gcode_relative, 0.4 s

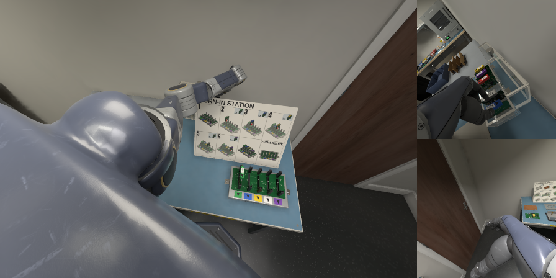R 406 -412 586, 58 48 -67, 61 -79 -4, 96, tips 15 -12 123, 21 106 124, 4 106 125, -13 107 122, -28 104 102. L 550 501 113, 3 2 -100, 51 -86 0, 9, tips 15 -30 125, 15 -64 126, 6 -43 74, -10 -40 66, -22 -39 59. Base. Head 45 56. Camera 84 50 723, 39 40 -83, 71 -70 0

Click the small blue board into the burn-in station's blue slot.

T2 G91 G1 X-0.2 Y0.4 Z-2.0 A0.0 B0.0 C0.0 S8.7
